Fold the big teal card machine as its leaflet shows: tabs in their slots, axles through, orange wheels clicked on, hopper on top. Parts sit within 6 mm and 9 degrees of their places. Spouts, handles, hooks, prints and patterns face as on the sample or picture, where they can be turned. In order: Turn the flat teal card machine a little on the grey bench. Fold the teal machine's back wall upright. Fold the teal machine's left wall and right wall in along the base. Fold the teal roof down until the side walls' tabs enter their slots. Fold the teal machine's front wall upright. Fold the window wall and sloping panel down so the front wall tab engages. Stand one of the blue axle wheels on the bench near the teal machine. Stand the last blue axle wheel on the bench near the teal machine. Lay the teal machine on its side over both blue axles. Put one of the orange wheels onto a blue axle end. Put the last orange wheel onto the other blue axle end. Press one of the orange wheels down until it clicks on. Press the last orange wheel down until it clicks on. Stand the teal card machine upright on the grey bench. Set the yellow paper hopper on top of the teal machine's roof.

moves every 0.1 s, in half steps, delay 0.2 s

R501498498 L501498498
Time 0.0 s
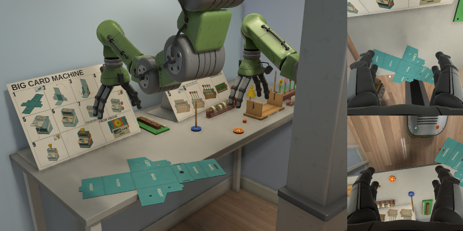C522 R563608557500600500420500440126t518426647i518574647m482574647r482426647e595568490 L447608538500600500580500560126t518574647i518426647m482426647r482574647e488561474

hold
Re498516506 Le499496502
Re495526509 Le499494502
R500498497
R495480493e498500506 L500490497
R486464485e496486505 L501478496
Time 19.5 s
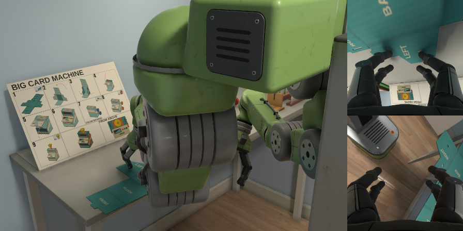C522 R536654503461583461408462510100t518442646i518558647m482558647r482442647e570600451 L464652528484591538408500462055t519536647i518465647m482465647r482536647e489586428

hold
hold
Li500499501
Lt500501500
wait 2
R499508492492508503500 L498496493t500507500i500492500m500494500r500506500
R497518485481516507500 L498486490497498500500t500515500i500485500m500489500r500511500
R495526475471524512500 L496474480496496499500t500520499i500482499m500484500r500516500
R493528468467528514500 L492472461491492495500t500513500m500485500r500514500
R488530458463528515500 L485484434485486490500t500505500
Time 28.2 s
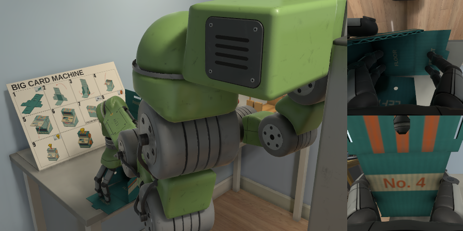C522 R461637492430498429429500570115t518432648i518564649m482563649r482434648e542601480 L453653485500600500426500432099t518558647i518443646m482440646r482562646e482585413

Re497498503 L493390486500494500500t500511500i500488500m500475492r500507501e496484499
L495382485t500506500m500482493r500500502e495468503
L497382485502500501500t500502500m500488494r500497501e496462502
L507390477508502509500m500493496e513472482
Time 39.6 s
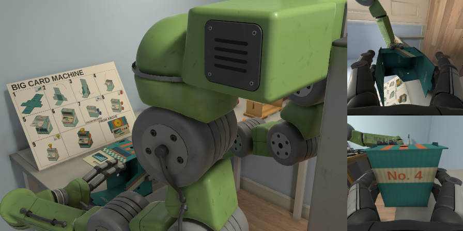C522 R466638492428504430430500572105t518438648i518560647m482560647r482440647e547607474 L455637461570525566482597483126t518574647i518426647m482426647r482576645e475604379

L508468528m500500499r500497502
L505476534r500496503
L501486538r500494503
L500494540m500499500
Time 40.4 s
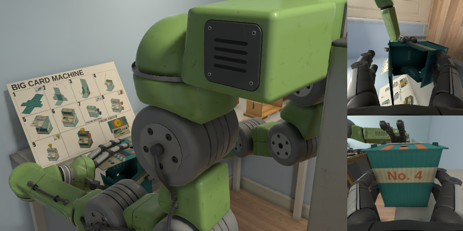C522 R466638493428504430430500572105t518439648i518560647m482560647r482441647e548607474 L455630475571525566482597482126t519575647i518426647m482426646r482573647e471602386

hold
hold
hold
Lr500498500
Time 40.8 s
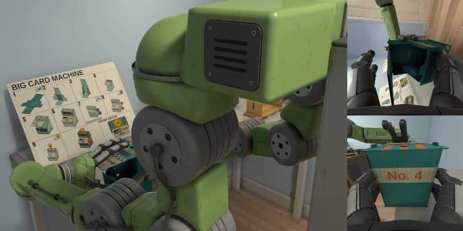C522 R466638492428504430430500572105t518439648i518560647m482560647r482441647e548607474 L455630475571525566482597483126t519574647i518426647m482426647r482573647e471602386

Lr500499500
hold
L503498500
hold
L503500500t500494500i500505500m500506500r500494500
L503502500497500503500t500488500i500511500m500511500r500489500
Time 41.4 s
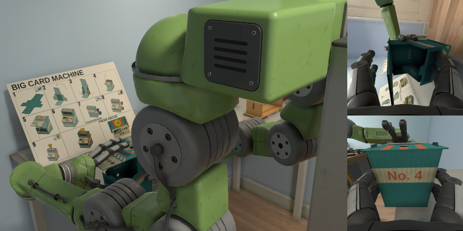C522 R466638492428504430430500572105t518439648i518560647m482560647r482441647e548607474 L455630475571525566482597483126t519574647i518426647m482426647r482573647e471602386

L504504501495502506500t500488500i500511500m500512500r500488500
L504504501495502506500t500490500i500510499m500511500r500488500
L504506501495500506500t500492500i500510499m500511500r500488500
L504506501495498506500t500494500i500510499m500511500r500487500
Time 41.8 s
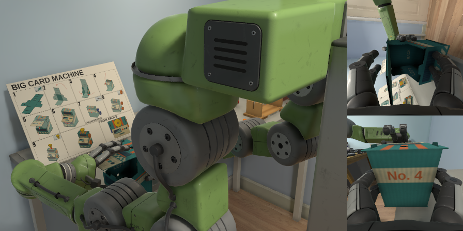C522 R466638492428504430430500572105t518439648i518560647m482560647r482441647e548607474 L456631475570529565479596480110t519564647i518437647m482438647r482563646e472602387

L504504501496500507500t500494500i500511500m500511500r500487500
L503504500496500507500t500493500i500512500m500511500r500487500
L503506500495500506500t500492500i500501500m500498500r500487500
L504508501493500505500t500492500i500499500r500494501
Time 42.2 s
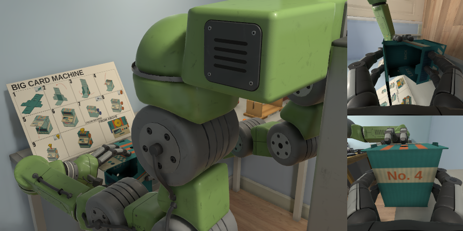C522 R466638492428504430430500572105t518439648i518560647m482560647r482441647e548607474 L456632476569534564474594477091t519555647i518448646m482448647r482552646e473602387

L504510501493500505500t500492500r500494500
L504508501495500506500t500492500r500494501
L506510502495500506500t500504500i500504501m500502500r500498500
L506512502492500506500t500501500i500513501m500512501r500491500
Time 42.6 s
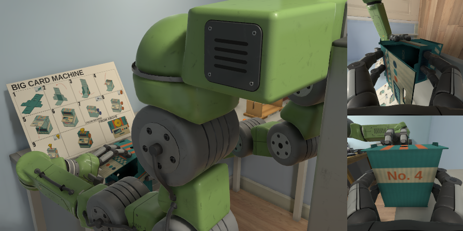C522 R466638493428504430430500572105t518439648i518560647m482560647r482441647e548607474 L456633476567539563471592473085t519545647i518445646m482444646r482544646e473601387

L507512501492500506500t500501500i500514501
L507512501492500506500
L507512501491500508500t500495500i500514501m500512500r500491499
L506516502491500508500t500495500i500516500m500514500r500490499
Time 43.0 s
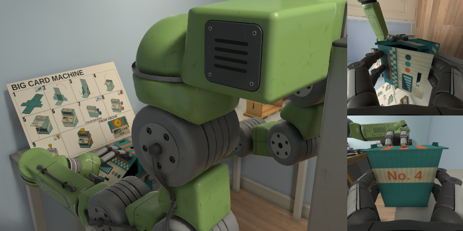C522 R466638493428504430430500572105t518439648i518560647m482560647r482441647e547607474 L456634476565544562468590470082t519546647i518448646m482447647r482540647e474601387

L506518502491500508500t500494500i500518500m500516500r500491499
L509522502489500509500t500492499i500523499m500521499r500489498
Rt500508501i500478502m500479502 L510524504487500509500t500491499i500526499m500524499r500488498
L510526504487500509500t500491499i500529499m500527499r500487498
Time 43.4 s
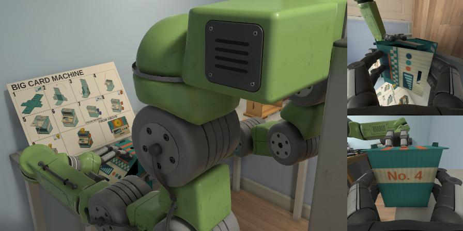C522 R466638493428504430430500572105t518439648i518560647m482560647r482441647e547607475 L456634476564548561464588468078t519540647i518446646m482446646r482532646e474601387

L510528504485500511500t500491498i500532498m500530498r500487497
L510528504484500513500t500492499i500530498m500528498r500489498
L509512505488500511500t500496500i500511500m500513500r500496501
L510508504489502509500t500501501i500500501m500500501r500502503
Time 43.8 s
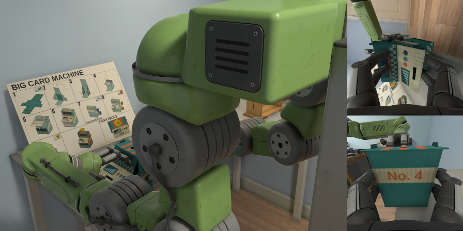C522 R466638493428504430430500572105t518439648i518559647m482560648r482440647e548607475 L456638476561554558460584464042t519529645i518471645m482468645r482519642e475601388

L510508504491502508500i500500501m500496501r500504503
L512508505491500508500t500503501i500498501m500495501r500506504
Lt500503501i500497501m500496502r500515504
Lt500508501i500490501m500492501r500522503
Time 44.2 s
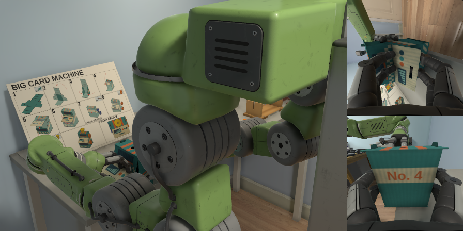C522 R466638493428504431430500572105t518439648i518560647m482560648r482440647e548607475 L456638476558561554455579459042t519529646i518471645m482471645r482519643e476600388

L507506501499502502500t500510500i500486501m500489501r500525501
Lt500508500i500487501m500488501r500512500
Li500488501m500488501r500502500
R501498498 L501498498i500490500m500489500
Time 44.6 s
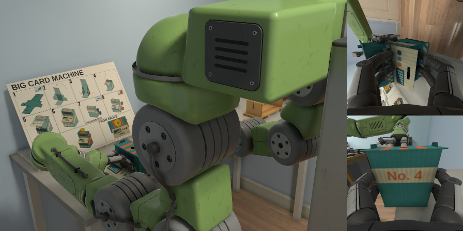C522 R466638493428504430430500572105t518438648i518559647m482560648r482440647e548607474 L457639477556563553454578457057t519537646i518465646m482466646r482542647e476600389

Li500492500m500491500r500497500
hold
hold
Li500497500m500496500
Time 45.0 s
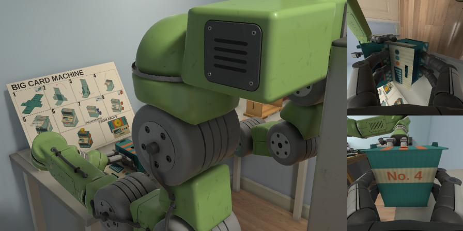C522 R466638493428503430430500572105t518438648i518559647m482560648r482440647e548607475 L456639476557563553453577457067t519540647i518457646m482457646r482541647e476600389

Li500498500m500497500
L504500501i500499500
L506502502501500498500m500498500
L506504502i500500501
Li500500501m500498501
Lm500499501
Li500500501
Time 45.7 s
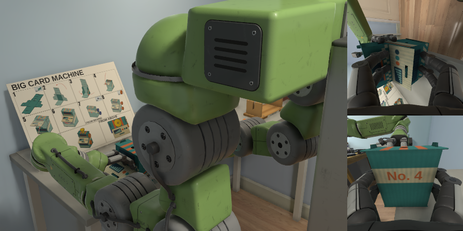C522 R466638493428503430430500572105t518438648i518559647m482560648r482440647e548607475 L457639477557562554454578458066t519540647i518458646m482458646r482540647e476600389

Li500501500m500499501
L500506494495498503500m500499501
Ri500480502 L493514486491498508500m500499501
L489518482i500501500
L486516483497500503500m500502500
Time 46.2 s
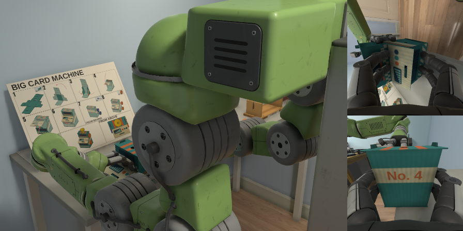C522 R466638493428504430430500572105t518438648i518559647m482560648r482440647e548607474 L456641476555565552453576455065t519540647i518459647m482458647r482540647e476600388

L489516485m500504499
L494514489i500506500m500506499
L494496489497500503500i500507499m500508499
L490472484496500505500i500509499m500509499
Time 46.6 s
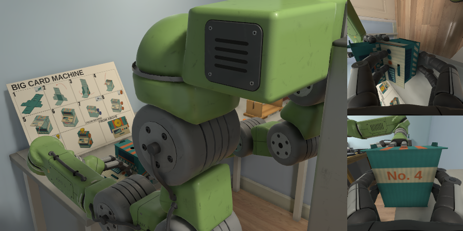C522 R466638493428504430430500572105t518438648i518559648m482560648r482440647e548607474 L453643473554566552452575455069t519540647i518454647m482454647r482540647e475601388

R495498506 L484446473492500509500m500505499
R483498517e481498526 L480432459484500515500i500501500m500500501
R473498525501498498500 L480430453480502520500i500498501m500498501
R471500528 L480436453480502520500
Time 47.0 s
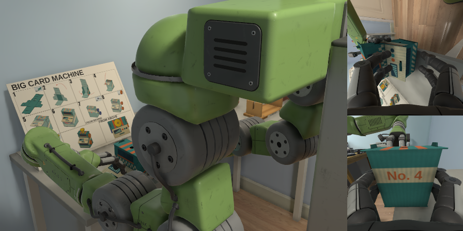C522 R463638495429504430430500571105t518438648i518559648m482560648r482440647e546607477 L449632466548574547446567449061t519540647i518462646m482461646r482540647e476596386

R473498525 L483446462483502517500i500498500m500499500
R477498520 L488462471487502512500
R485498514 L494476482492500506500
Re492504509 L498490490496500502500
